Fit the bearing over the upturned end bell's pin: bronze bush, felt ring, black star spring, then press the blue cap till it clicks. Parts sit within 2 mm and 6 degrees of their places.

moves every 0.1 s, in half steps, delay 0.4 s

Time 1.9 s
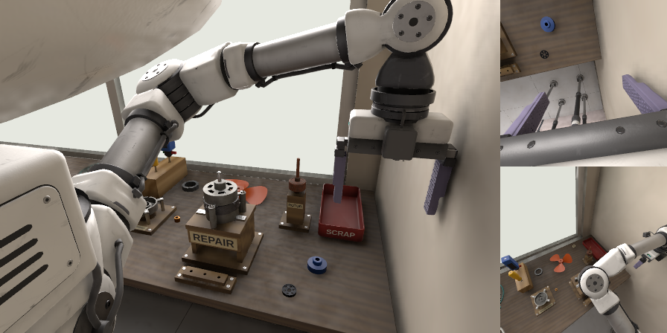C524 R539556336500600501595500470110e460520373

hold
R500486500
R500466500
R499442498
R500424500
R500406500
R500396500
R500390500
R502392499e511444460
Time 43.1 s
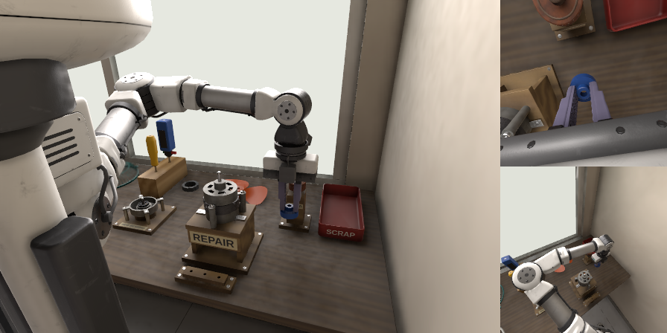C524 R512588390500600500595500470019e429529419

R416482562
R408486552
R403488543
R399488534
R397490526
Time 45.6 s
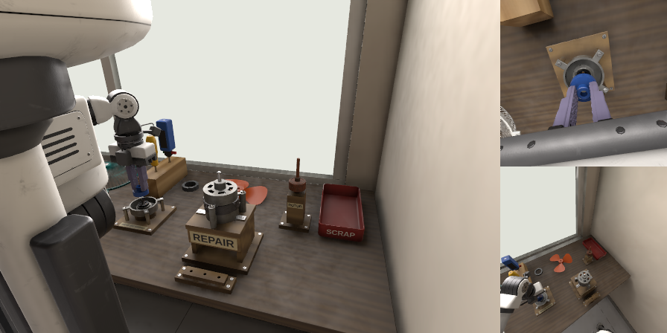C524 R416593423500600500595500470019e345542368

R500508500
R500512500
R500512500
R500512500
R500510500
R500510500
R500510500
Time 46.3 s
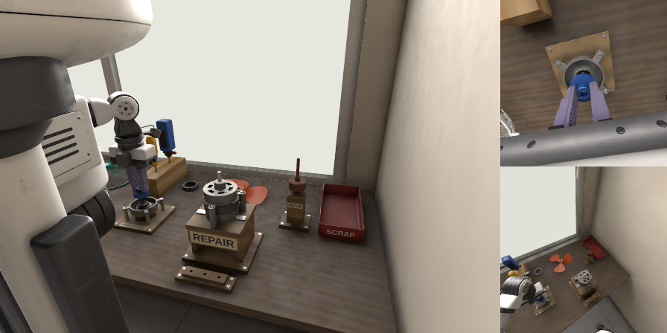C524 R416594423500600500595500470019e345543368

R500510500
R500510500
R500512500
R500512500
R500510500
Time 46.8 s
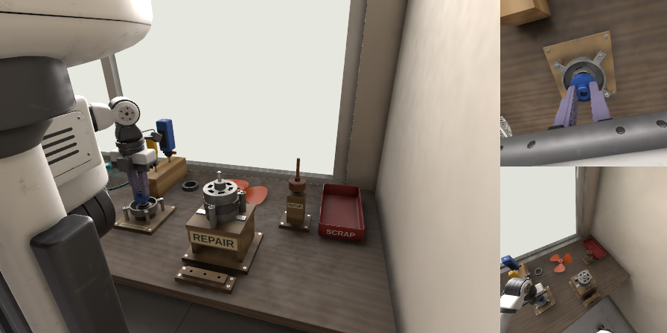C524 R416597423500600500595500470019e345545368

R500510500
R500510500
R500510500
R500510500
R500510500
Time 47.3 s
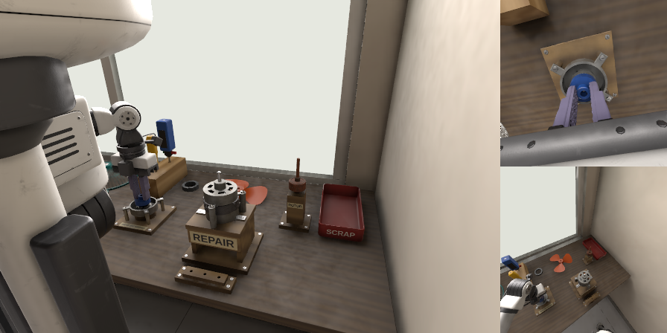C524 R416600423500600500595500470019e344546368

R500512500
R500512500
R500516500
R500520500
R500524500
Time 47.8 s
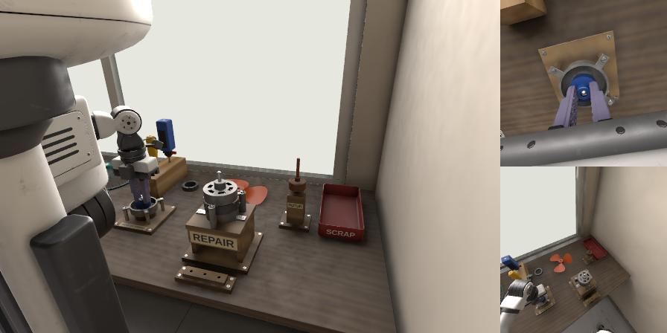C524 R416603423500600500595500470019e344547368

R500528500498500501500
hold
hold
R497522499
R497516499
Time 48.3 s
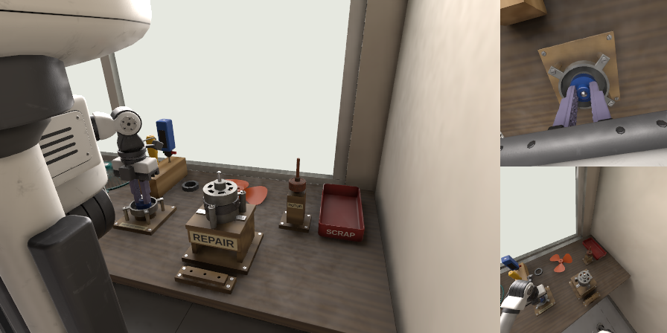C524 R416603423500600501595500470019e344548368

R497512499
R499506498
R500502500
R500496500
hold
hold
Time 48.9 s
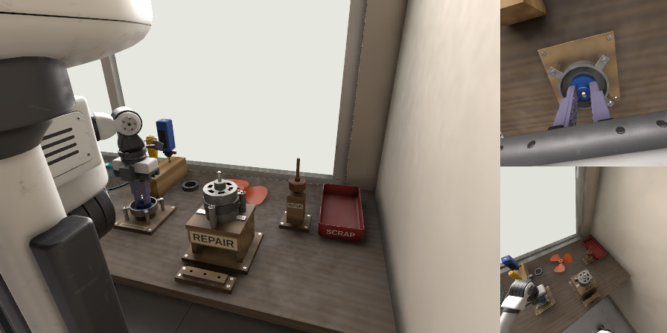C524 R416603423500600501595500470019e344547368

R500500500
hold
hold
hold
R500500500500500500517
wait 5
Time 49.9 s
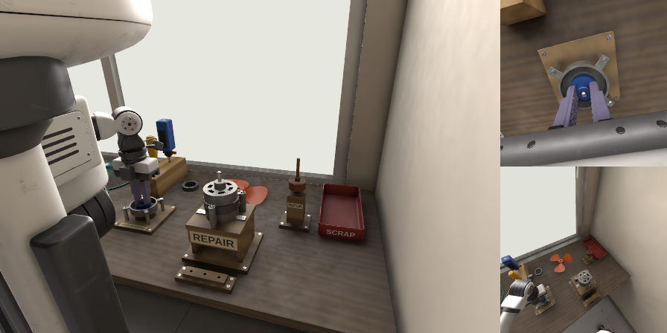C524 R416603423500600500595500470019e345547369

R500498500
R499486498
R499470498
R500452500
R500438500
R500428500
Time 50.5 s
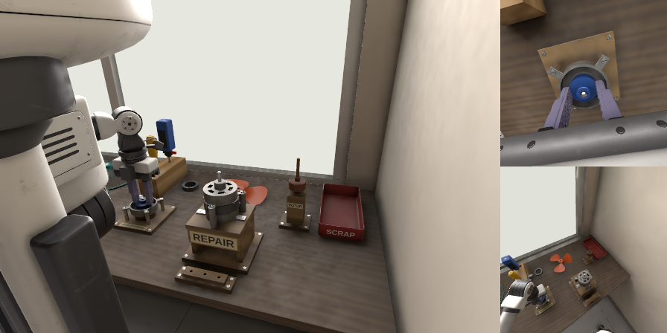C524 R416603423500600500595500470036e345547369

R500422500
R501430502
R501446502
R500468500
R500488500
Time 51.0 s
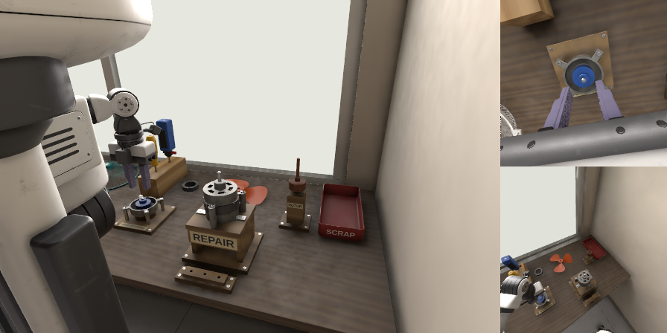C524 R416592423500600500595500470036e345540368

hold
hold
hold
hold
hold
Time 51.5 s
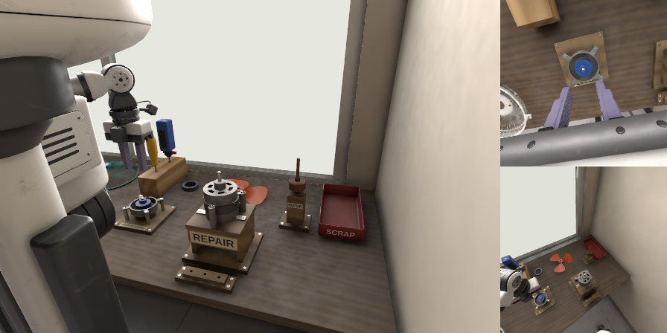C524 R416578423500600500595500470036e347535368

hold
hold
hold
hold
hold
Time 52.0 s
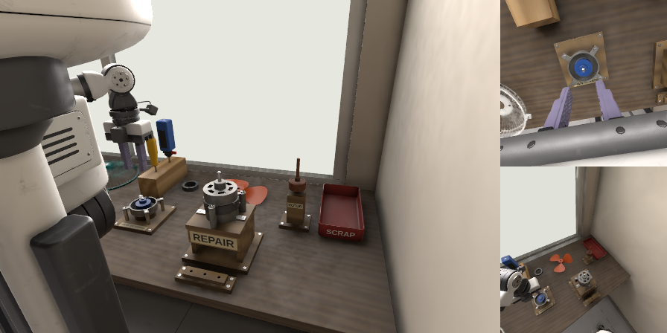C524 R416578423500600500595500470036e347535368

hold
hold
hold
hold
hold
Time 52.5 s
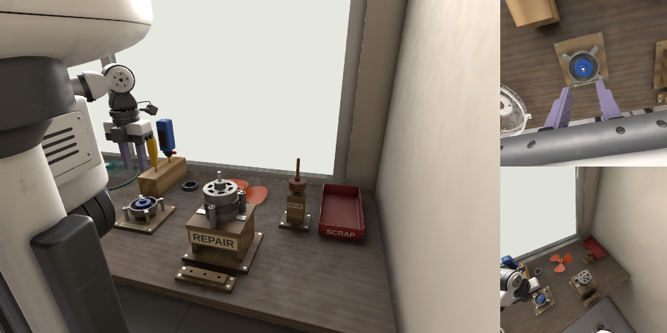C524 R416578423500600500595500470036e347535368

done
